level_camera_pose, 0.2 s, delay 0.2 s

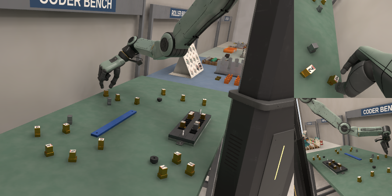R -176 402 1396, -18 97 17, -84 -6 -54, 15, tips 19 32 149, 21 80 150, 8 53 89, -13 49 80. Base. Camera 1323, 3 31 95, 100 -9 0
R456600599482597517416494446015t500500500i500500500m500500500r500500500 B500500500

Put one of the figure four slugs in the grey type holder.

R456606599481597517417494444005t500508500i501493500
